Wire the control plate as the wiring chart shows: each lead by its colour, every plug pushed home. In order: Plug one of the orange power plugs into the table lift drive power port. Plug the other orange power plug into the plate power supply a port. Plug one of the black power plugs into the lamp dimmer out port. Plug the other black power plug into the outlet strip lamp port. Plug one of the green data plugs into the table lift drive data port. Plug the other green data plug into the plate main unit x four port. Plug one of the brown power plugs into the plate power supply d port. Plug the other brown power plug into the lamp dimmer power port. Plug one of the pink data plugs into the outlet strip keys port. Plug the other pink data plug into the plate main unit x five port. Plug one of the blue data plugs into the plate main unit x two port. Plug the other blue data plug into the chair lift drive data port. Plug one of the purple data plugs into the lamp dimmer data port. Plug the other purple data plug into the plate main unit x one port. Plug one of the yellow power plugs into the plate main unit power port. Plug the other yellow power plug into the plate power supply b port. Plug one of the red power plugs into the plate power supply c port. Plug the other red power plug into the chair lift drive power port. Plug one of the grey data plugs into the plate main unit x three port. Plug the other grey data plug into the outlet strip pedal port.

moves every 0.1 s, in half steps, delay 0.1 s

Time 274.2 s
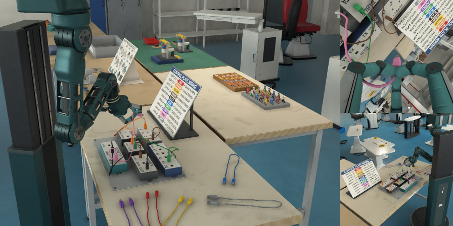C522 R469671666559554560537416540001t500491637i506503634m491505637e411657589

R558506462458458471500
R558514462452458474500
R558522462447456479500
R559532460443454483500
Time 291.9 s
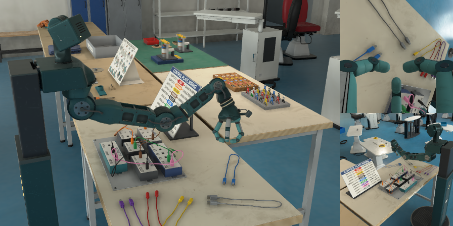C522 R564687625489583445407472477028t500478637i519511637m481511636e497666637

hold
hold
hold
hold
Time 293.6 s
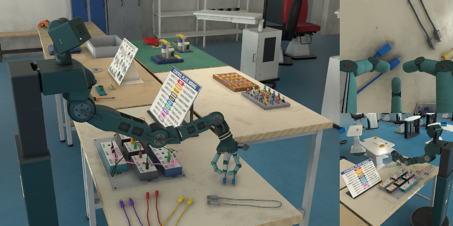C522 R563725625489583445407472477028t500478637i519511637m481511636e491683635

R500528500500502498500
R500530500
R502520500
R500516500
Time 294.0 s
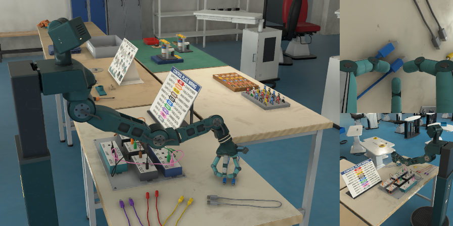C522 R563729625489583445407472477028t500478637i519511637m481511636e490684635

R500516500t500503500i497499500m502499500
R498514500t500505500i496497500m504498500
hold
Rt500504500i495497500m504498500
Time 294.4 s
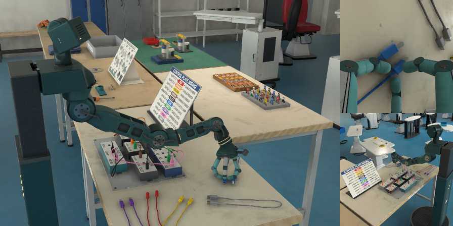C522 R564731625490583445406474477024t500480636i517510637m482510636e490685635

Rt500504500i495497500m504498500
Rt500504500m504498500
Rt500504500i495497499m504498500
Rt500504500i500500499m504498500
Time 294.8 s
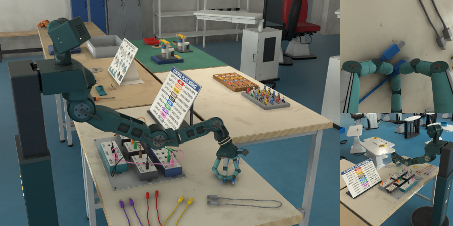C522 R564731625490583446406474477014t500485636i513507637m486508636e490685635

Rt500504500m499500500
Rt500499500i499500500m501500500
Rt500502498i495497498m504498497
Rt500502498m505497497
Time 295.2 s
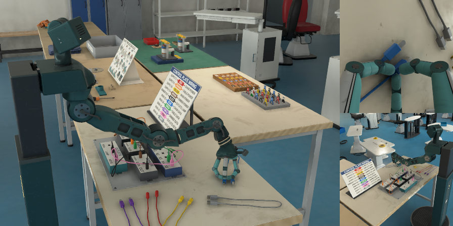C522 R564732625490583445406473477011t500488636i512507636m488507636e490685635

hold
hold
R498510498
R498512498i497498499
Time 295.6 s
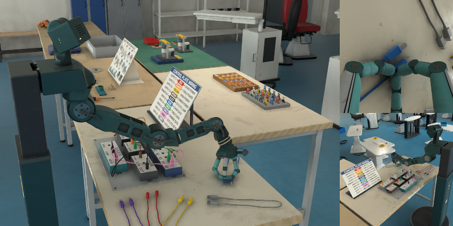C522 R564732625489583445406473477008t500488636i510506635m489507636e490685635

hold
R498514498
R500516498
hold
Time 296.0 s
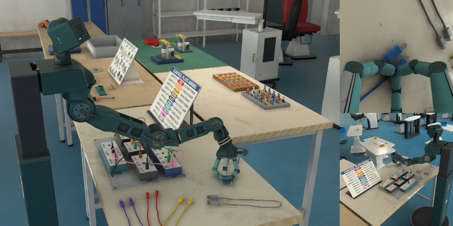C522 R564732625490583445406473477008t500488635i510506634m489507636e490685635

R498516498
hold
hold
R498510498
R498502498
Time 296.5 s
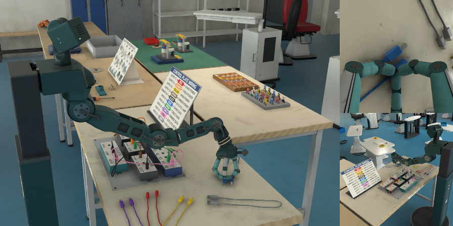C522 R564732625490583445406473477008t500488635i510506634m489507636e490684635

R498486498
R500472498
R500460500t500503498i498499499m504498497
R498458500t500504498i498499499m504497497
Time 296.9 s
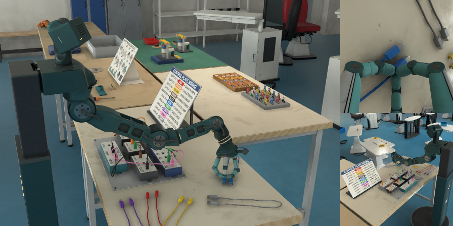C522 R564729625489583445407473477004t500488635i507504634m490506635e490684635

R500474500t500502499i499499500m503498498
R500492500t500503499
R500500500i498499499m505497497
Rt500504498i497498499m506497497
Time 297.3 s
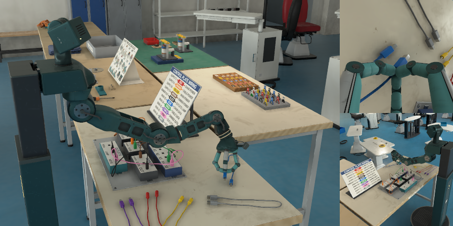C522 R563723625489583445407473477003t500489635i506504633m490506635e491683635

hold
R500496500t500505497
R500488500i497498498m506496496e500492500
R500478500e500480500
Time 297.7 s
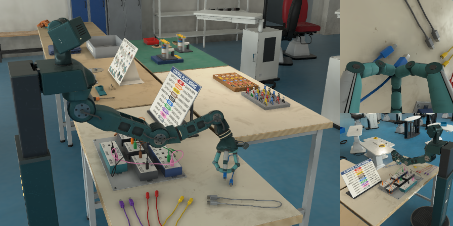C522 R563723625489583445407472477002t500489636i505503634m491505636e491683635

R500468500e498470500
R500462500e500464500
R500454500e500462500
R500454500e500462500
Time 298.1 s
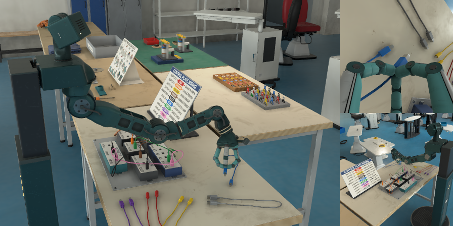C522 R563717625489583445407473477002t500490636i505503634m491505636e491677635

R500462500e498464500
R500466500e498464498
R500464500e498464500
R500462500e500464500
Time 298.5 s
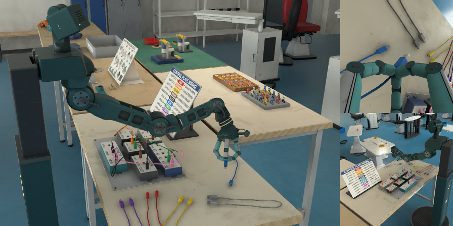C522 R563708625489583445407473477002t500490636i505503634m491505636e491669635

R500466500e498466500
R500466500e498466498
R500466500e498464500
R500462500e498462500
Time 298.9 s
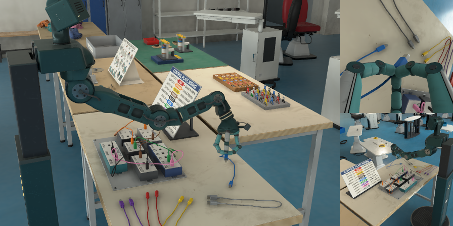C522 R563701625489583445407472477002t500490636i505503634m491505636e491662635

R500462500e498462500
R500462500e498462500
R500462500e498462500
R500460500e498462500
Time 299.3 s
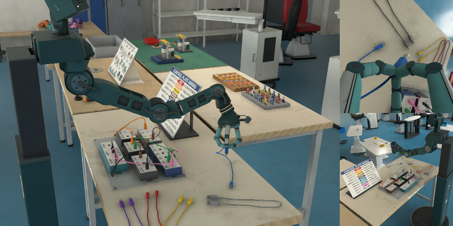C522 R563693625489583445407473477002t500490636i505503634m491505636e491654635

R500464500e498464500
R500464500e498464500
R500462500e498464500
R500464500e498464500
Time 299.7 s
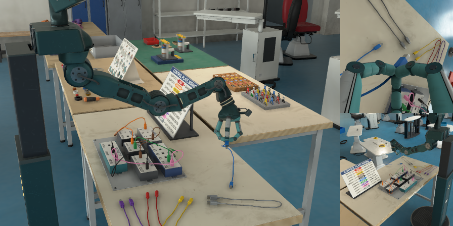C522 R563685625489583445407472477002t500490636i505503634m491505636e491646635

R500464500e498464500
R500464500e498464500
R500462500e498464500
R500464500e498464500
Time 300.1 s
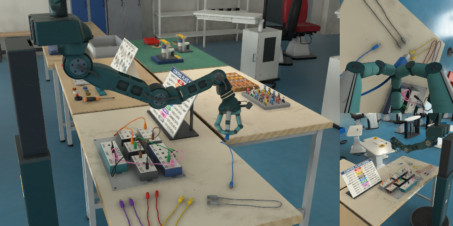C522 R564677625489583445407472477002t500490636i505503634m491505636e491638635

R500464500e498464500
R500464500e498464500
R500464500e498464500
R500464500e498464500
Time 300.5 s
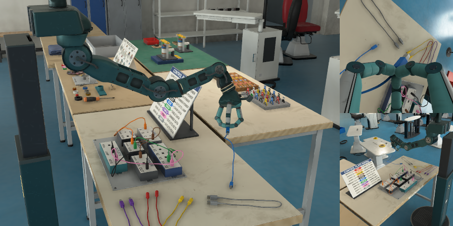C522 R564669625489583445407472477002t500490636i505503634m491505636e491631635

R500464500e498464500
R500464500e498464500
R500464500e498464500
R500464500e498464500
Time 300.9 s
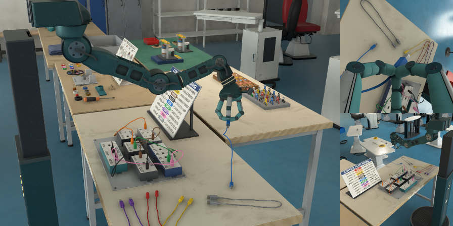C522 R564662625489583445407472477002t500490636i505503634m491505636e491623635

R500466500e498464500
R500472500e498466498
R498480500e496474499
hold
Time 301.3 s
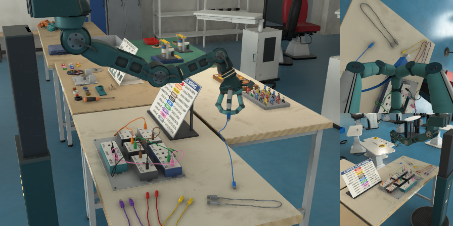C522 R564655625489583445407473477002t500490636i505503634m491505636e491615635

R500498500
hold
hold
hold
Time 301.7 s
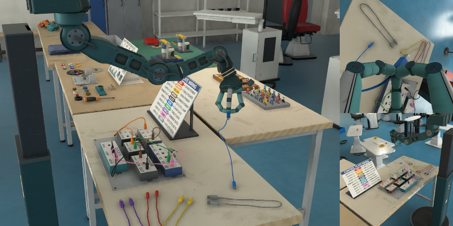C522 R563654625489583445407472477002t500490636i505503634m491505636e491614635

hold
R490510517489476509500
R482524535478452519500t500506497m507496495
R476536545471438526500
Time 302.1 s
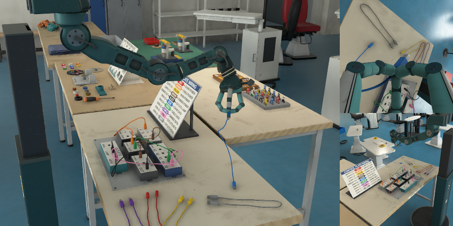C522 R563654626490581442409470473002t500490636i505503634m491505636e490615636

R476536547469434528500
R478536547468432530500
R478536545468432530500t500506496i495497497m508495494
R477538543470432530500t500507495i494497496m509495493
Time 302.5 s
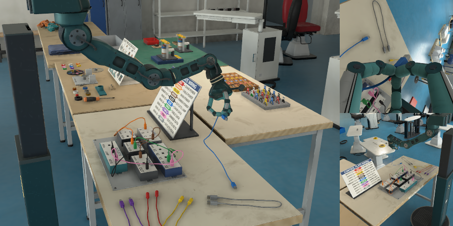C522 R559662635507566425437445445002t500490636i505503634m491505636e483622643

R478538545470434530500t500508494i493496495m510494492
R478538545468434530500t500507495i494497496m509495493
R479538545468434530500t500506496i495497497m508495494
R479538545468434530500i496498497
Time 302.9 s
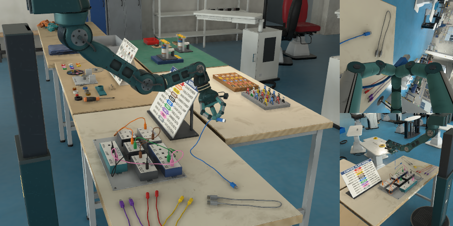C522 R554669645533552421481422441001t500490636i505503634m491505636e475629647

R479538545468432530500t500507495i495497496
R479538543470432530500t500508495i494496496m510494493
R479538543470434530500t500507495i495497496m509495493
R479538543468434532500t500508495i494496496m510494493
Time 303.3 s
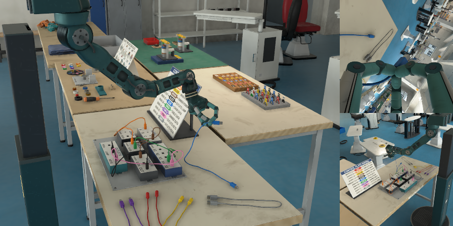C522 R551677654559544433524410463001t500490637i505503634m491505637e467635649

R479538543468434532500t500509494i493496494m511494491
R479536541468434532500
R477536543468434532500
R477536541468434532500
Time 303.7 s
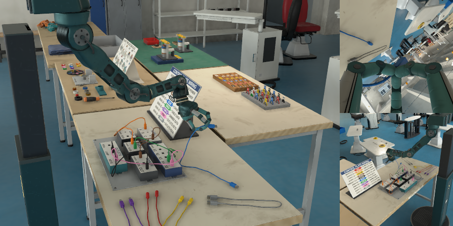C522 R547685664576547455553415503001t500490637i505503634m491505637e461639649

R475536541470434532500
R475536539470434532500
R473534540468434532500
R471532538468432534500
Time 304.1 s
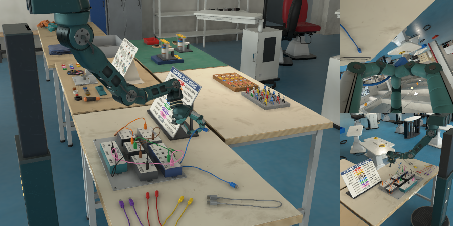C522 R542693673580558482558435548001t500490637i505503634m491505637e457642649

R470532536470434534500
R468532534470434534500
R466530535470432534500
R464528531472432534500
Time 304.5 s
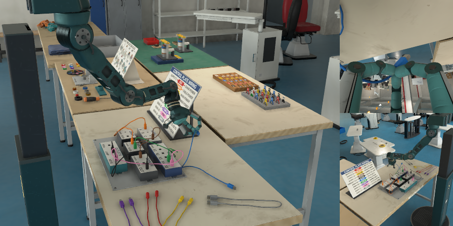C522 R535701682567574503538462584001t500490637i505503634m491505637e456642650

R461526529472432532500
R461526527472432532500t500508495i494496496m510494493
R459526525472432532500t500507495i495497496m509495493
R458524521472432532500i495497497m508495494
